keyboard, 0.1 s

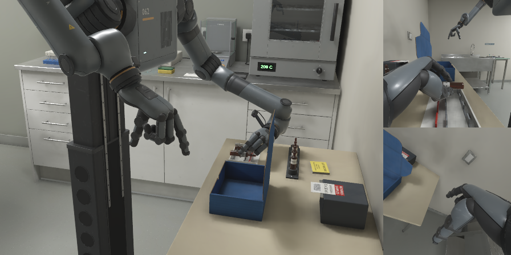R -65 332 787, 0 100 0, 90 0 -44, 71, tips 17 -13 122, 29 105 124, 6 44 75, -13 40 67. L 183 567 1295, -71 61 -35, -2 48 88, 4, tips 16 -31 123, 25 -58 125, 6 -45 64, -14 -43 56. Base. Camera 613, 0 35 94, 100 -1 0

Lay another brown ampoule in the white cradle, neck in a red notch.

R> x1 L> d1 f4 s1 x4
